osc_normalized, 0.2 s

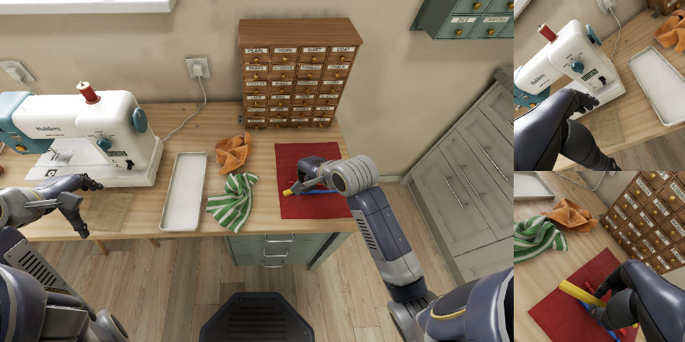R 453 -138 329, 0 0 -100, 95 32 0, 2, tips 15 35 124, 16 58 125, 7 45 63, -10 43 56, -22 42 51. L 330 379 430, 0 0 -100, -98 -17 0, 96, tips 15 12 123, 21 -106 124, 4 -106 125, -13 -107 122, -28 -104 102. Base. Head 0 55. Camera 104 0 903, 57 0 -82, 0 -100 0

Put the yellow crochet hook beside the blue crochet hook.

[0.000, -0.087, -0.061, 0.004, 0.000, -0.185, 1.00, 0.000, 0.000, 0.000, 0.000, 0.000, 0.000, 0.000, 0.000, 0.000, 0.000, 0.000, 0.000, 0.000, 0.000, 0.000, 0.000, 0.000, 0.000, 0.000, 0.000, 0.000, -1.00, 0.000, 0.000, 0.000, 0.000, 0.000, 0.000, 0.000, 0.000, 0.000, 0.000, 0.000, 0.000, 0.000, 0.000, 0.000, 0.000, 0.000, 0.000, 0.000, 0.000]
